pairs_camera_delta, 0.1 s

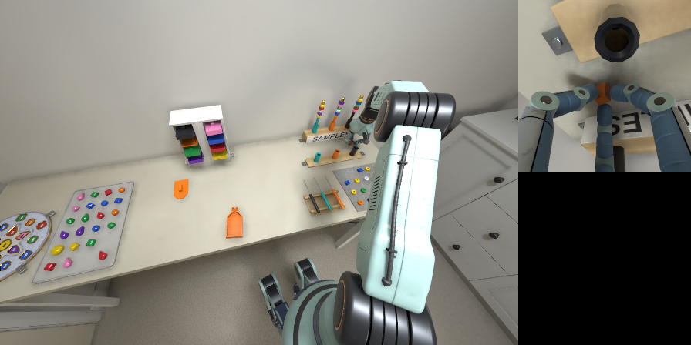R 452 -154 857, 7 44 89, -80 -51 32, 16, tips 0 -17 146, 13 8 146, -14 8 146. Base. Camera 612, 0 -61 -79

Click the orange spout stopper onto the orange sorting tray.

position x=+0 y=+1 z=+1 rotation rx=+0.1 ry=+0.0 rz=+0.0 grip=-8 thumb thumb_x=+0 thumb_y=+4 thumb_z=-1 index index_x=-5 index_y=-3 index_z=-2 middle middle_x=+5 middle_y=-3 middle_z=-2 | base forward=+0 left=+0 turn_left=+0.0
